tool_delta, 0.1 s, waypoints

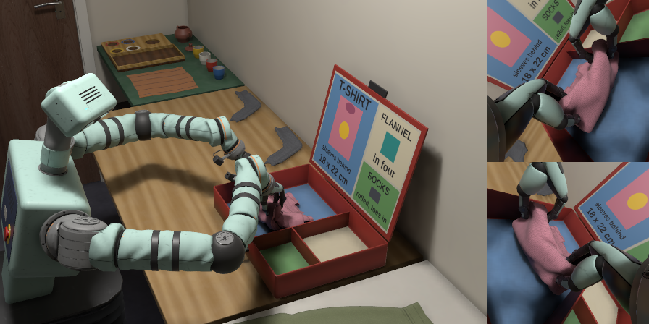R 55 1021 1458, -3 100 3, 71 0 70, 15, tips 13 25 104, 17 52 105, 4 53 105. L 9 1019 1570, 1 100 -4, -100 1 1, 15, tips 13 -24 104, 18 -52 105, 3 -52 105. Base. Camera 1882, -1 51 86, 100 2 0

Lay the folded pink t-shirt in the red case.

R491504476502501499499t500500500i500500501m500500499 L490497476500500500499t500499500i500500500m500500500 B500500500
